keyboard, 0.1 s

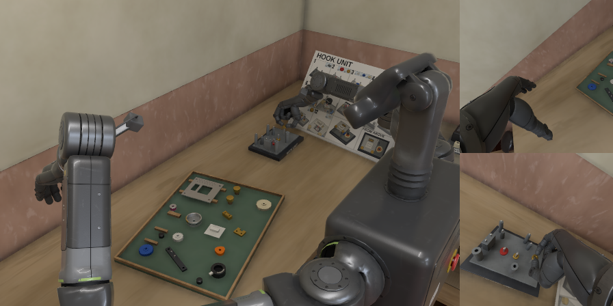R 189 791 1369, -16 97 -16, -77 -2 63, 2, tips 18 33 107, 19 58 108, 7 44 67, -10 42 60, -21 41 54. L -284 519 617, 0 100 0, 78 0 -63, 96, tips 15 12 123, 21 -106 124, 4 -106 125, -13 -107 122, -28 -104 102. Base. Camera 845, -1 55 84, 100 1 0

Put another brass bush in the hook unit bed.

R> f2 x2
